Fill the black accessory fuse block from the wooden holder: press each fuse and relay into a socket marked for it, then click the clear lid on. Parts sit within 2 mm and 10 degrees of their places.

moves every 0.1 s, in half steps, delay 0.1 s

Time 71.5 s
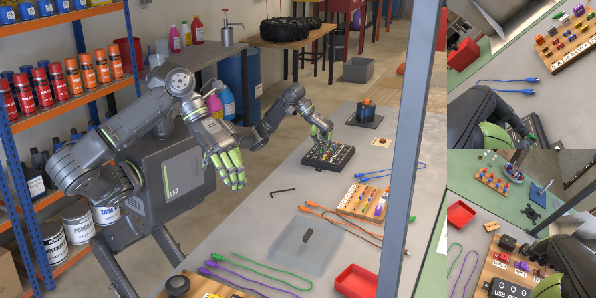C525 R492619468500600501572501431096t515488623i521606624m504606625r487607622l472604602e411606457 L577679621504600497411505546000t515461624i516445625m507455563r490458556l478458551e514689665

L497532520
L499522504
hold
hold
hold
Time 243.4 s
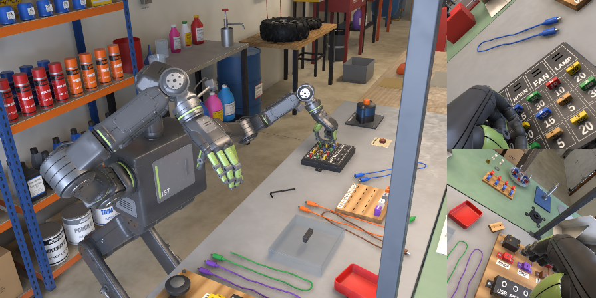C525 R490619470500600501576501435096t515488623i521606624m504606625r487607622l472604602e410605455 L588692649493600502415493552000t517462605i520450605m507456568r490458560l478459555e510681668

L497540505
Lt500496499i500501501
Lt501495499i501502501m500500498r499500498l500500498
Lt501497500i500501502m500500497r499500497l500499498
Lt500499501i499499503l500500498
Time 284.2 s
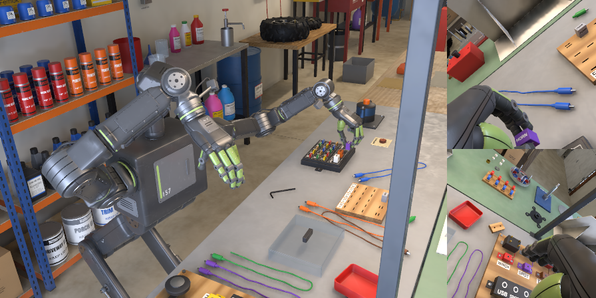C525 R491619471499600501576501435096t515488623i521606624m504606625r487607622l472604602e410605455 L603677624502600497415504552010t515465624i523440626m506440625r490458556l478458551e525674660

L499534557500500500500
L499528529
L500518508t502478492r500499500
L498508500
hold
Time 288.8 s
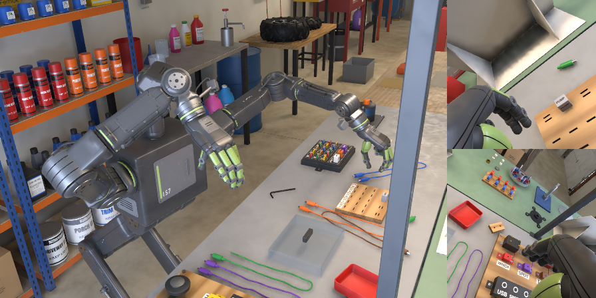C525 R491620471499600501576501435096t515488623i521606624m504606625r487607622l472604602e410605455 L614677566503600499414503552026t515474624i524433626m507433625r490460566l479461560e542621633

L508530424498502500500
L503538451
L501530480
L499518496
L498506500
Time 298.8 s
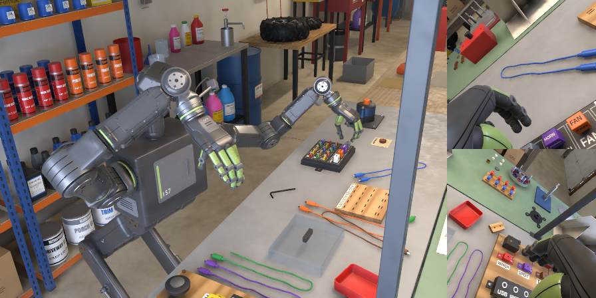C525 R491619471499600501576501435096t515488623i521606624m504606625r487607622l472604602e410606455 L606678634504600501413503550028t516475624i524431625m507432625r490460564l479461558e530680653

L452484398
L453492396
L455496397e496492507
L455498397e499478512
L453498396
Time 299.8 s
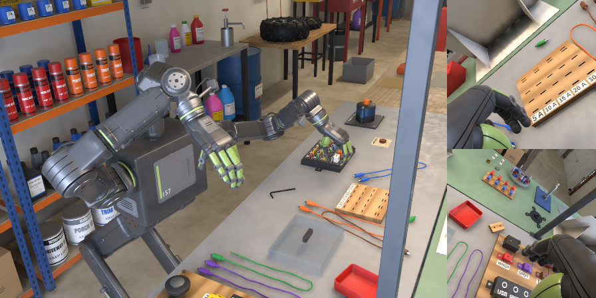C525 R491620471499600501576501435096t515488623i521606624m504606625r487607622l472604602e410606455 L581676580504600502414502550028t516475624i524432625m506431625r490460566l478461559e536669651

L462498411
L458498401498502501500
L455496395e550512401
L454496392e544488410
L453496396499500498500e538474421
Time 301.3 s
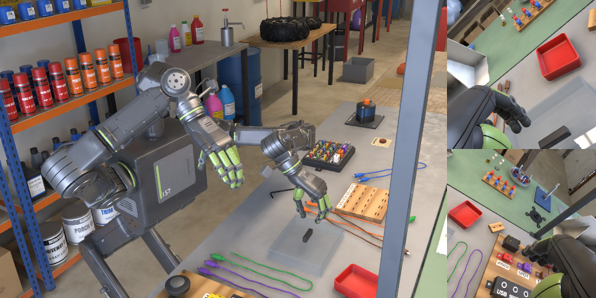C525 R491620470499600501576501435096t515488623i521606624m504606625r487607622l472604602e410605455 L547677501504600500415503552028t516475624i524432625m506431625r490460566l478461559e553651582

L495514488
hold
L499502504
hold
hold
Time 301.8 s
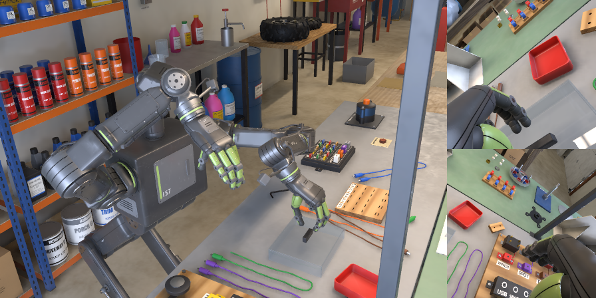C525 R491620470499600501576501435096t515488623i521606624m504606625r487607622l472604602e410605455 L546679500504600499415503552028t516475624i524432625m506431625r490460566l478461559e553652581

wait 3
L499498504
hold
L500498502
hold
hold
L496514499498500500500
L494528499498502501500
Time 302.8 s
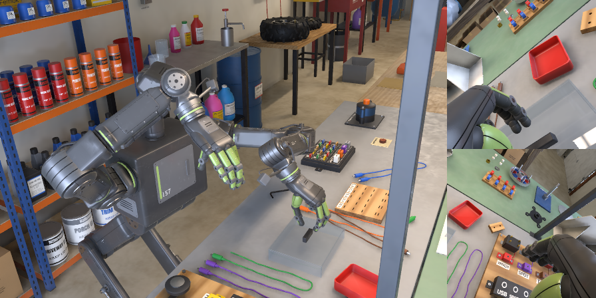C525 R491620470499600501576501435096t515488623i521606624m504606625r487607622l472604602e410605455 L546680500504600499415504552028t516475624i524432625m506431625r490460566l478461559e553653581

L496532501
L498526501
L498518501
L500510502
hold
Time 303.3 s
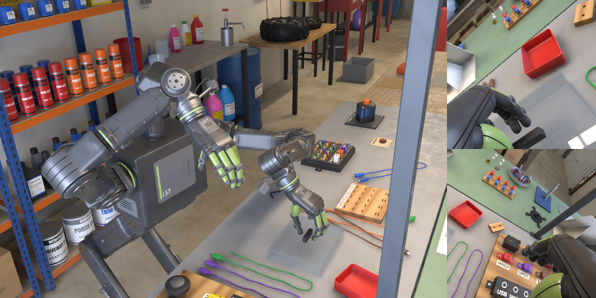C525 R491620470499600501576501435096t515488623i521606624m504606625r487607622l472604602e410605455 L545687499503600498415503553028t516475624i524432625m506431625r490460566l478461559e553657582

hold
Lt499496500i500505500m500504500
hold
Li500505500m500504500
Lt500497500i500505500m500505500
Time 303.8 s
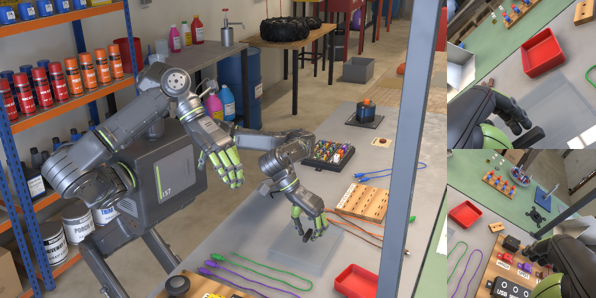C525 R491620470499600501576501435096t515488623i521606624m504606625r487607622l472604602e410605455 L546687499503600498415503553020t515471624i524437625m506435625r490460566l478461559e553657582

Lt500497500i500505500
Lt500497500i500505500m500505500
Lt500497500i500506500m500505500
Lt500497500i500506500m500505500
Lt500497500i500501499m500505500
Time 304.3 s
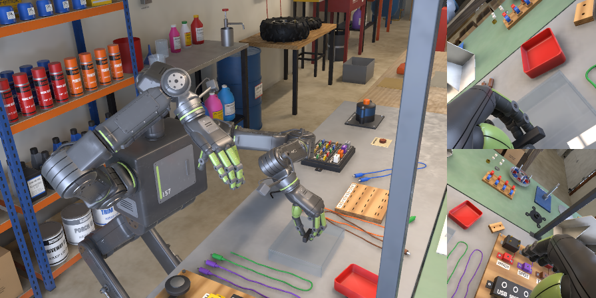C525 R491620470499600501576501435096t515488623i521606624m504606625r487607622l472604602e410605455 L546687499503600498415503552010t515468624i524443626m506442625r490460566l478461559e553657582

Lt500501500m500505500
Lt500496499i499504499m500501499
Lt501490498i499507499m500503498r500500498l501499498
Lt502485496i498509498m500505497r500500497
Lt502485495l501500497
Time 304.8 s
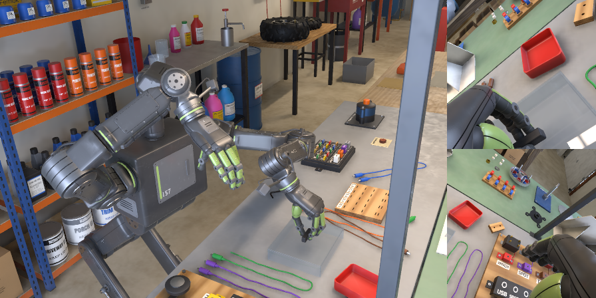C525 R491620470499600501576501435096t515488623i521606624m504606625r487607622l472604602e410605455 L545687499503600498415503553008t515467624i524445626m506444625r490460564l479460558e553657582

Lt501484495i498510497m499507497r500500497l500500498
Lt501485495r500500497l500500498
Lr500500497l500500498
Lm500506497r500500497l501499498
hold
Lr500499497l500499498
L500492502
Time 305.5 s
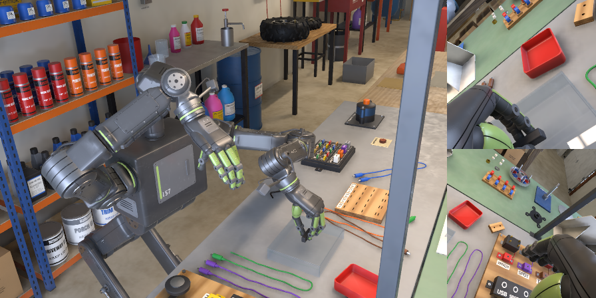C525 R491620470499600501576501435096t515488623i521606624m504606625r487607622l472604602e410605455 L545687499503600498415503552007t515467624i524446626m506445625r491460559l479460554e553657582

L500480502
L499458504t502485495r499499499l500499498
L501438513
L509430539
L520432571r500499499e511458564
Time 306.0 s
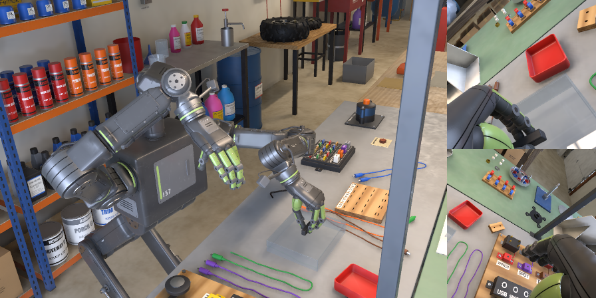C525 R491620470499600501576501435096t515488623i521606624m504606625r487607622l472604602e410605455 L546678501503600498415503553007t514467624i524446626m506444625r490458557l478458551e554652584

L527452593e512456597
L531470602
L532486606
L532494606
L533498604
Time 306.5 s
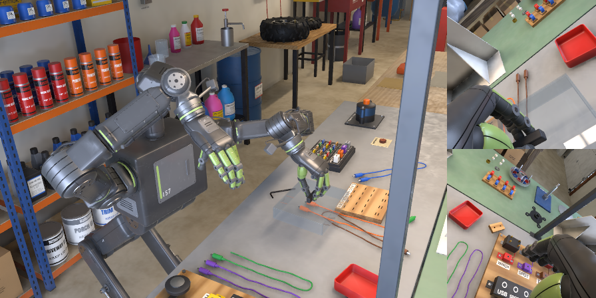C525 R491620471499600501576501435096t515488623i521606624m504606625r487607622l472604602e410605455 L554669527503600498415504552007t514467624i524446626m506444625r490458556l478458551e555648613

L531496604
L530496606
L530496606
L531498604500498502500
L531498604
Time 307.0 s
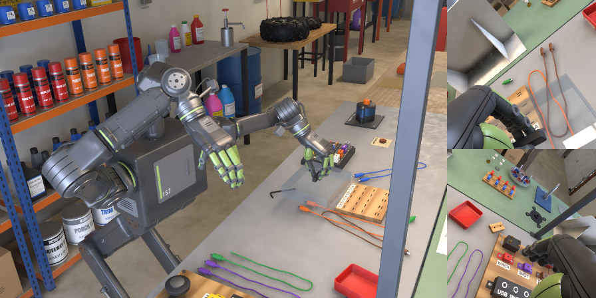C525 R491620471499600501576501435096t515488623i521606624m504606625r487607622l472604602e410605455 L564669555503600498415504552007t514467624i524446626m506444625r490458556l478458551e544651643

L531496604
L531496604t504485496i498510496r500499500
L531496604
L531498604
L531498604
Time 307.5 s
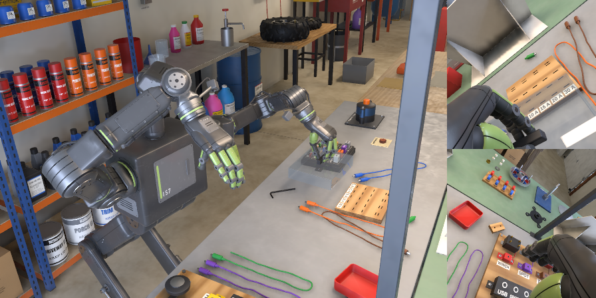C525 R491619471499600501576501435096t515488623i521606624m504606625r487607622l472604602e410605455 L573669584502600497414503552007t515468625i525447626m506445625r490457556l478458551e523650665

L531496602e434502544
L531496604e443504532
L531498602e451504525
L531500602e460506519
L531498602e466502514
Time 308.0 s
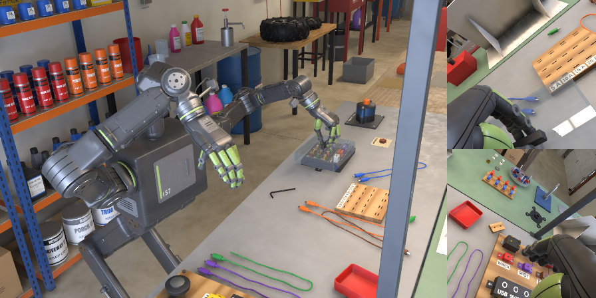C525 R491619471499600501576501435096t515488623i521606624m504606625r487607622l472604602e410605455 L582669612503600498414503551007t515468625i525447626m506445625r490457556l478458551e508651674

L531504602m500505498e475502510
L528510597
L521524569500500500500
L512538536
L504534511t504484495
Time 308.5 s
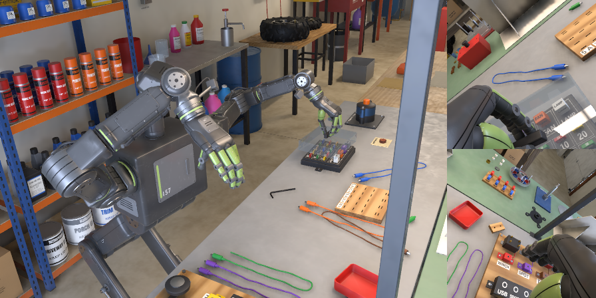C525 R491619471499600501576501435096t515488623i521606624m504606625r487607622l472604602e410605455 L590674636502600497414503551007t515468625i525447626m507444626r490457556l478458551e502652676

L500520502
L499506498
hold
hold
hold
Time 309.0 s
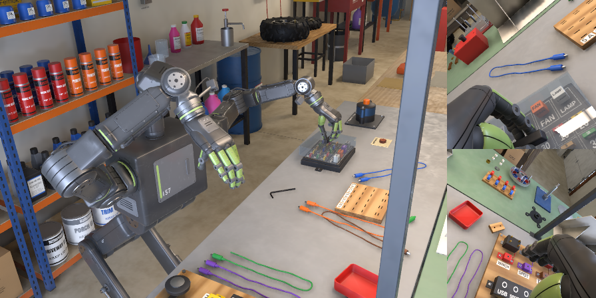C525 R491619471499600501576501435096t515488623i521606624m504606625r487607622l472604602e410605455 L590678637503600498414503551007t515468625i525447626m507444626r490457556l478458551e501652677

hold
L499496494
hold
Li496510496
hold
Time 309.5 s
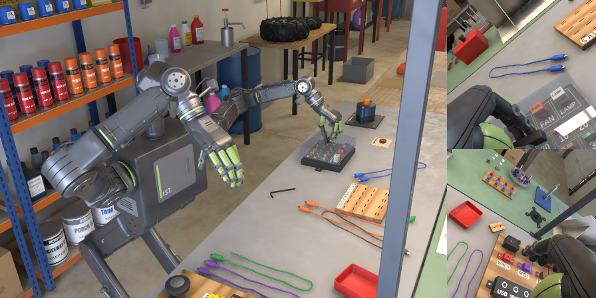C525 R491619471499600501576501435096t515488623i521606624m504606625r487607622l472604602e410605455 L590678636503600498414503551007t515468625i525447626m507444626r490457556l478458551e501652677

hold
L501496496500496500500
L501494494502490500500
L501494494502488499500
L501496494500490498500
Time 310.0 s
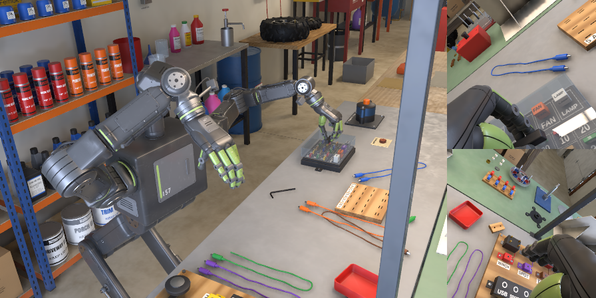C525 R491619471499600501576501435096t515488623i521606624m504606625r487607622l472604602e410605455 L590678636503600499412503546007t515468625i523446626m507445625r490457556l478458551e501651677

L501498496500494498500
hold
L498504500
L498508500
L499508498
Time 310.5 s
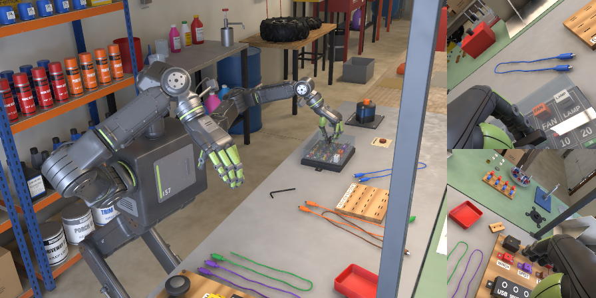C525 R491619471499600501576501435096t515488623i521606624m504606625r487607622l472604602e410605455 L591679635504600499410504544007t515468625i523446626m507445625r490457556l478458551e501651677

L499508498
L500508500
L500508500
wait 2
L500502500
L500494500
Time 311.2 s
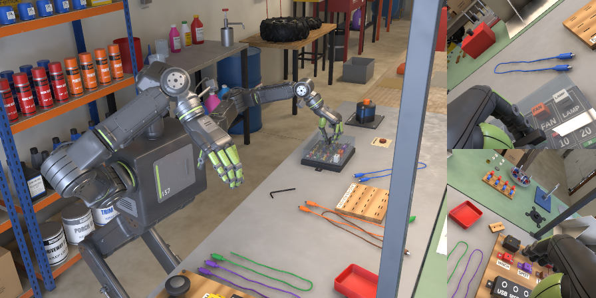C525 R490619471500600501576501435096t515488623i521606624m504606625r487607622l472604602e410605455 L591679635504600498410505544007t515468625i523446626m507445625r490457556l478458551e501651677

L500490500
L499488498
L497488497
hold
hold
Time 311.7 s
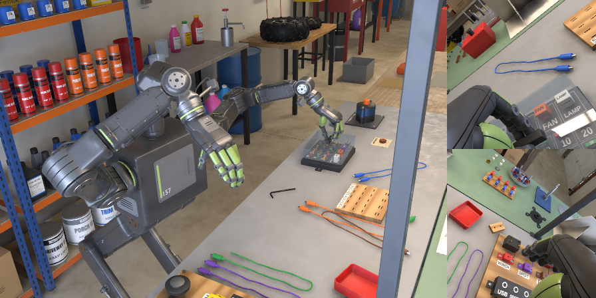C525 R491619471499600501576501435096t515488623i521606624m504606625r487607622l472604602e410605455 L591678636504600499410504544007t515468625i523446626m507445625r490457556l478458551e501651677

hold
L500498498500504502500
L499498496498508501500
hold
L499498498
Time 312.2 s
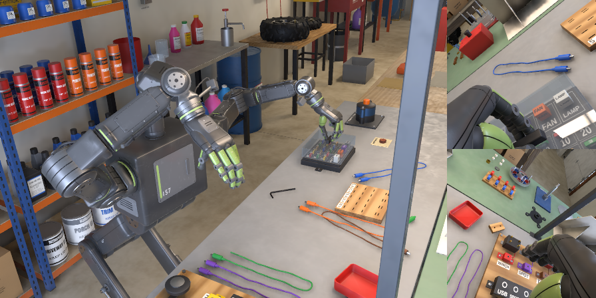C525 R491619471499600501576501435096t515488623i521606624m504606625r487607622l472604602e410605455 L591678635503600498412504547007t515468625i523446626m507445625r490457556l478458551e502651677

L498504500
L498508500
L499508498
L500506498
L499504498
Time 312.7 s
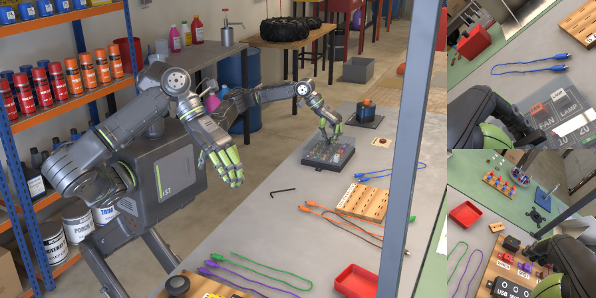C525 R491619471499600501576501435096t515488623i521606624m504606625r487607622l472604602e410605455 L591680635503600498412504547007t515468625i523446626m507445625r490457556l478458551e501651677

hold
hold
L500508500501500502500t505480494i498512495m499506498
L501520502t506470488i496517492m499511495l500500501
L501528502501500504500t506466484i495519490m499513493
